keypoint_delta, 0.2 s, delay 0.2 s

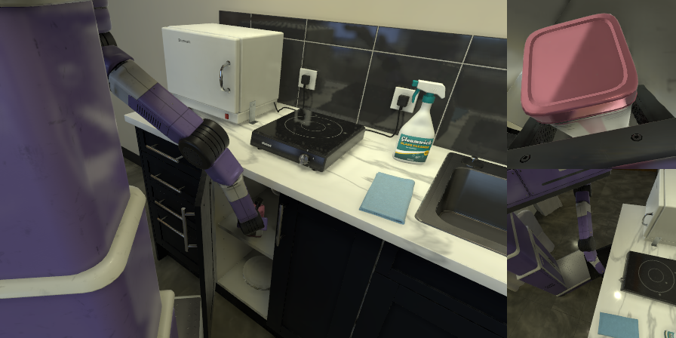R 35 834 974, 7 67 74, 99 1 -10, 73. Camera 1398, 2 51 86, 100 -4 0

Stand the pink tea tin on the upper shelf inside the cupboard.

R500500499473500503527501498
